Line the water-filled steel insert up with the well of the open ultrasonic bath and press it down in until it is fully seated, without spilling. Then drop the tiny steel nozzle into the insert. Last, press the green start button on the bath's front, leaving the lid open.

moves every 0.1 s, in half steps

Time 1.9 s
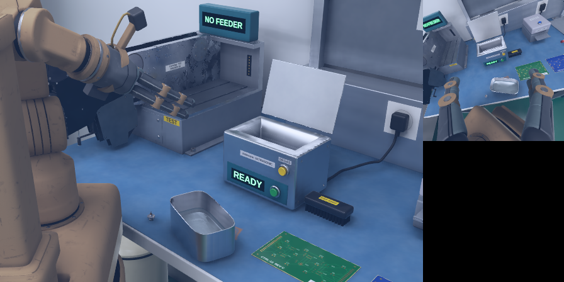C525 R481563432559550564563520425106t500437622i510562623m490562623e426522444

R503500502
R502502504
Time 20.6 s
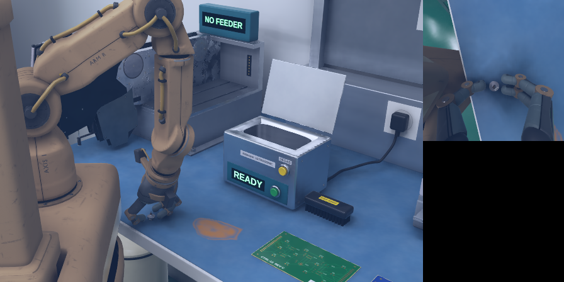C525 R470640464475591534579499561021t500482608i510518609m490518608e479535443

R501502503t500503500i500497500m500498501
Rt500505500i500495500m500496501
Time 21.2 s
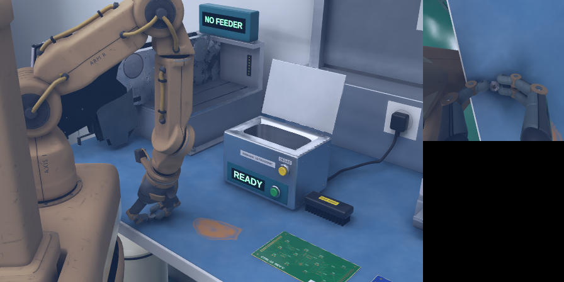C525 R470640464475591534579499561010t500487608i510511609m490513608e479535443

Rt500503500i500495500m500496501
Rt500498500i500495500m500501501
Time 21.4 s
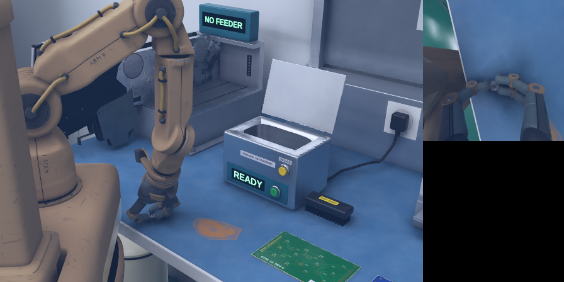C525 R470640464475591534579499561008t500488609i510508609m490511608e479535443

Ri500495500m500502501
Rt500500499i500499500m500500501
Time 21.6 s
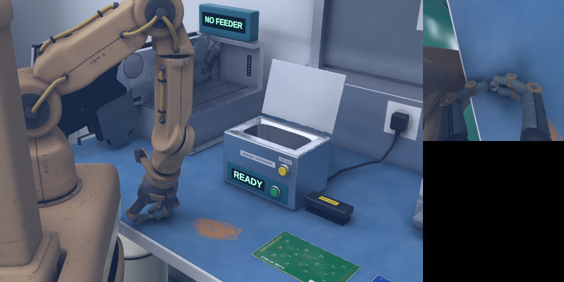C525 R470640464475591534579499561008t500486609i510506609m490512608e479535443

Rt500504498i500499499m500498500
Rt500506497i500499498m500497499
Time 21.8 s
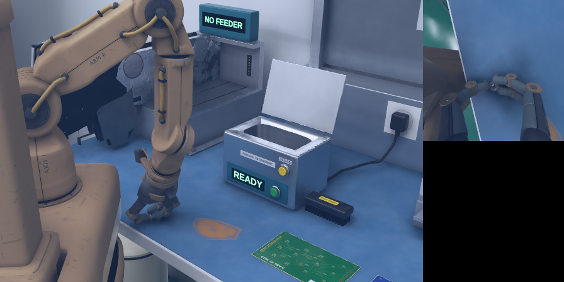C525 R470640464475591534579499561007t500488608i510506609m490512608e479535443

Rt500506497i500497498m500496499
hold
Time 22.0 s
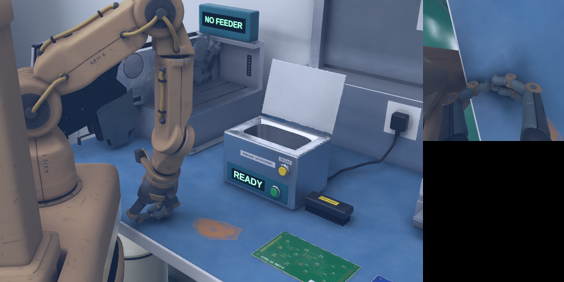C525 R470640464475591534579499561004t500490607i510504608m490512608e479535443

Rm500495499
Rt500503499
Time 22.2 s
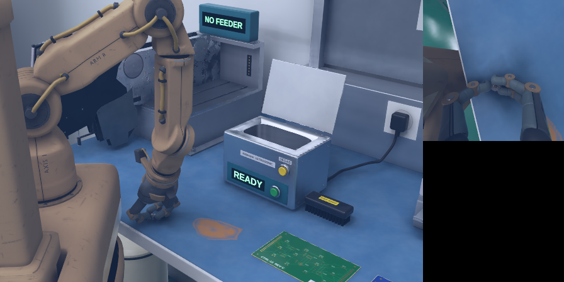C525 R470640464475591534579499561003t500490607i510503608m490512608e479535443

hold
hold
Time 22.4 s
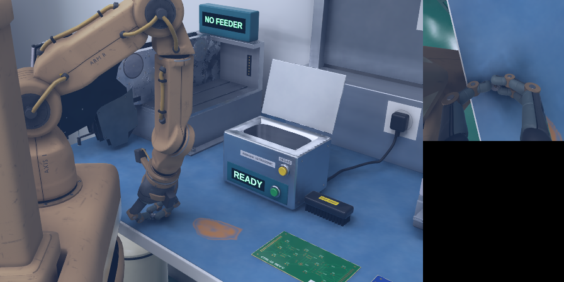C525 R470640464475591534579499561003t500490607i510503608m490512608e479535443

R499496502i500499499
R501490503
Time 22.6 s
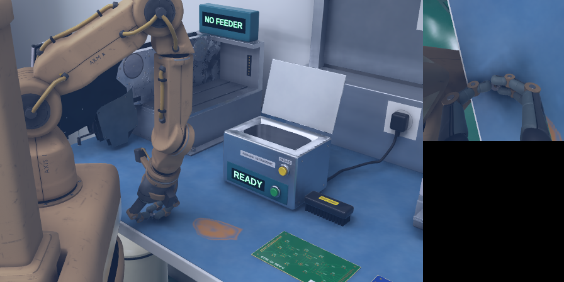C525 R470639464475591534579499561003t500490607i510503607m490512609e479535443

R510486506499506502500t500503500m500494498
R519482512499514502500t500502500i500500501
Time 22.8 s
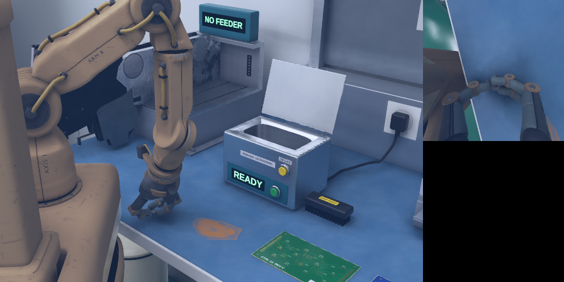C525 R471638464475591534580500560003t500490607i510503607m490511609e478534443

R527476517500522500500
R537470521500528500500
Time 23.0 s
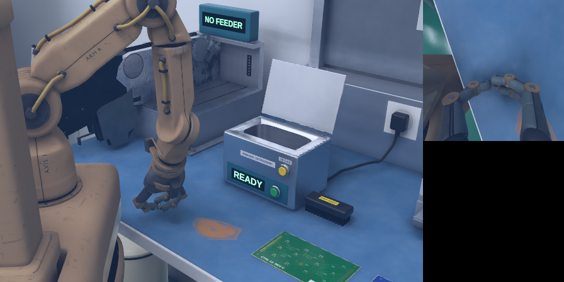C525 R474634466479591536586500551003t500490608i510503608m490511609e477531443

R543464525500532500500m500495497
R547462527500534500500
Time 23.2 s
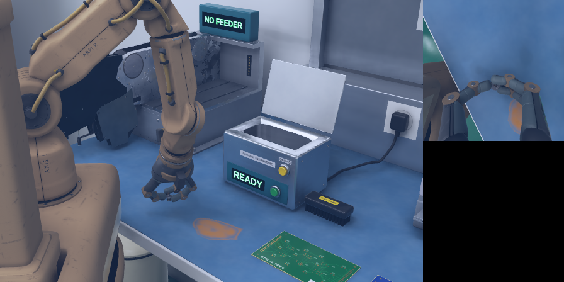C525 R479630469483591539592500540003t500490608i510503608m490511609e474529442

R548462525501536498500
R547462527501536498500
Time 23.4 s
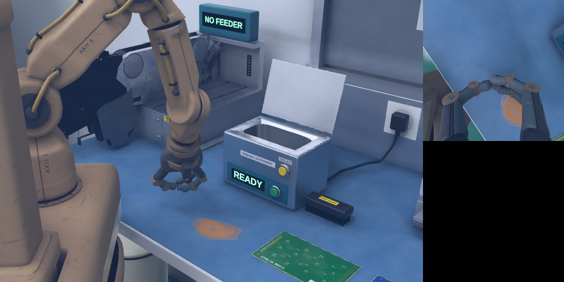C525 R485626472489591541596500527003t500490608i510503608m490511609e472526442

R547462527500536500500
R547462527500536500500
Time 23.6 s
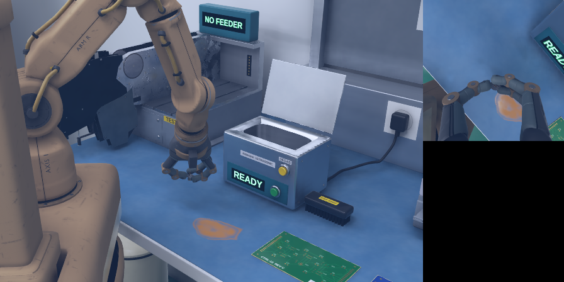C525 R490622474494591542599500514003t500490608i510503608m490511609e470524442

R547462527500536500500
R547462527500536500500
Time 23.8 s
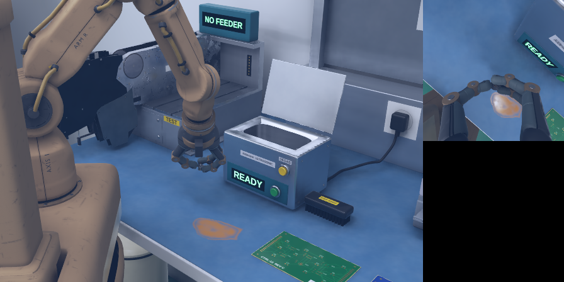C525 R495618477500591542600500500003t500490608i510503608m490511609e468522442

R547462527500536500500
R547464527500536500500m500494496
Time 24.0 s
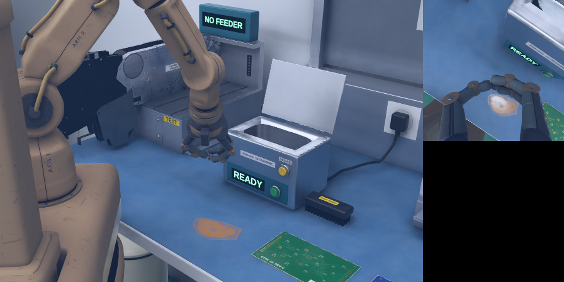C525 R500613480506591541599500487003t500490608i510503608m490511609e466521443

R549464528503536499500
R550464529501536498500
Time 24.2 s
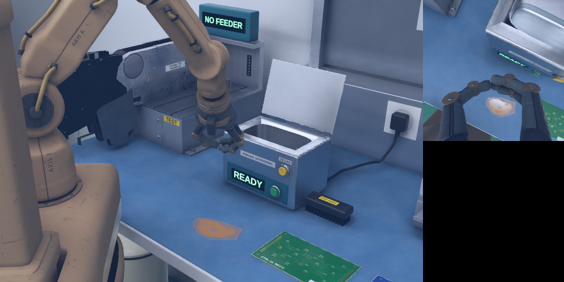C525 R506609483511591541596500474003t500490608i510503608m490511609e465521443

R550466529500536500500
R550470529500536500500
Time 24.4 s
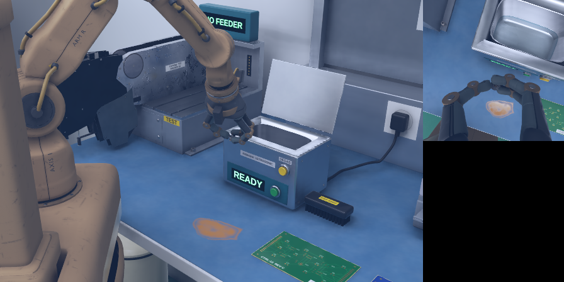C525 R511606486516591539592500461003t500490608i510503608m490511609e465521444

R553472528501536498500i500499499m500494496
R553476528501536498500t500503499m500493496
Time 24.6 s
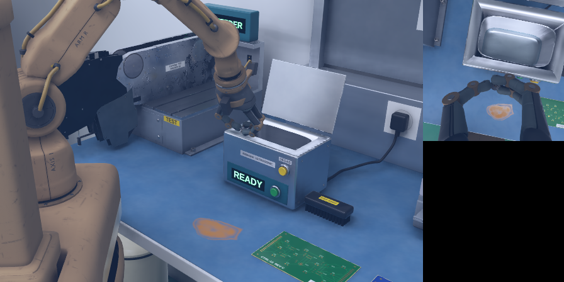C525 R517603489522591536586500449003t500490608i510503608m490511609e465522446

R556486528500536500500m500493495
R558496527500536500500t500504498i500498499m500492495
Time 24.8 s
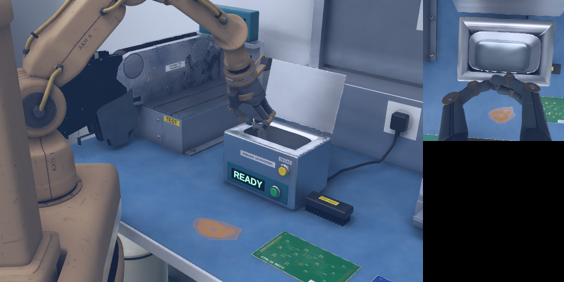C525 R522602491525591533581500441003t500490608i510503608m490511609e467525448

R559514530501534498500
R555534530501528498500
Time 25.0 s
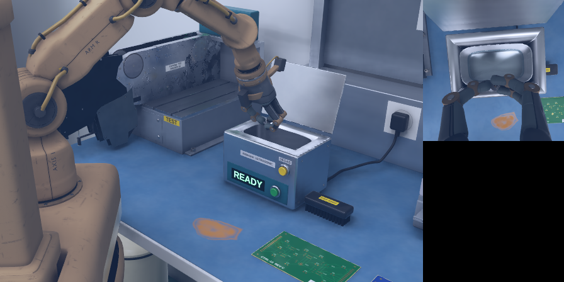C525 R530604495530591529570500429002t500490608i510503608m490511609e471529451

R541552528501516498500
R527564524
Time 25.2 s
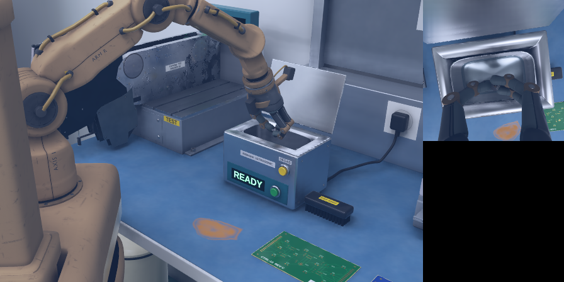C525 R534610498531591528567500426002t500490608i510503608m490511609e474536455

R515556517
R508540510
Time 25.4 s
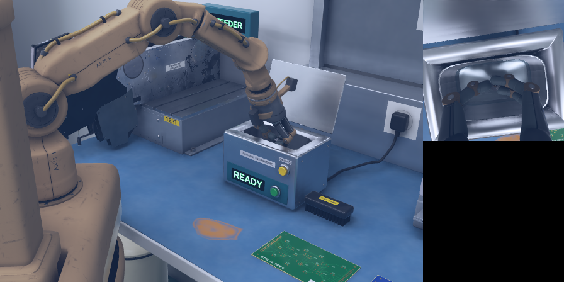C525 R536615499532591528567500426002t500490608i510503608m490511609e477541456

R503520507t500503499i500500501
Rt500502500m500494497
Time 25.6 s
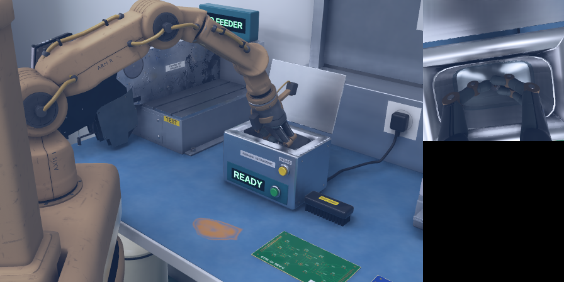C525 R536617500532591528567500426002t500490608i510503608m490511609e477543457

hold
R500500500
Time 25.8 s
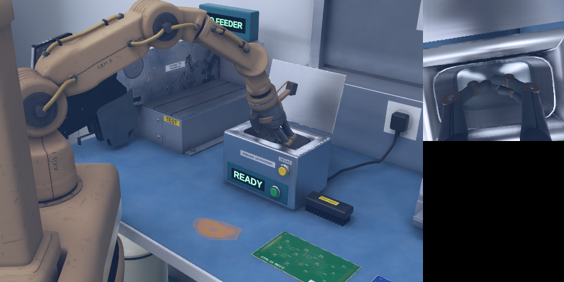C525 R536617500532590528567500426003t500489609i510503608m490511609e477543457

Rm500495497
Rt500501499m500498499
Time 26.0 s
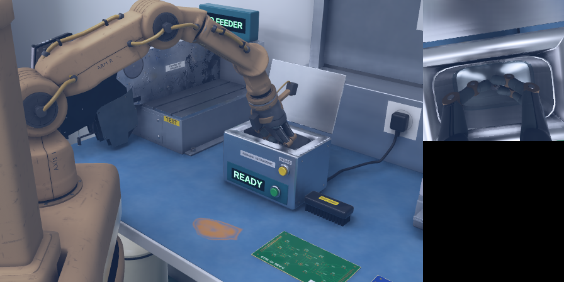C525 R536617499532590528567500426003t500489609i510503608m490511609e477543457

Rt500500499i500501500m500501500
Rt500499500i500502500m500502500
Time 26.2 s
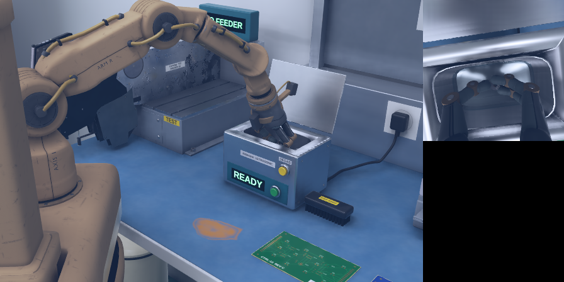C525 R536617499532590528567500426004t500489609i510503608m490512609e477543457

Rt500498500i500503500m500502500
Rt500497500i500504500m500502500
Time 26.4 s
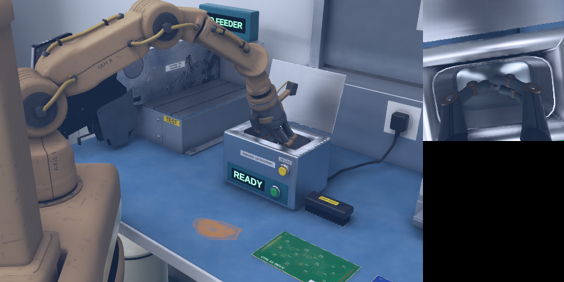C525 R536617499532590528567500426006t500488609i510504608m490513609e477543457

Rt500494500i500509500m500506500
Rt500494500i500513501m500507500
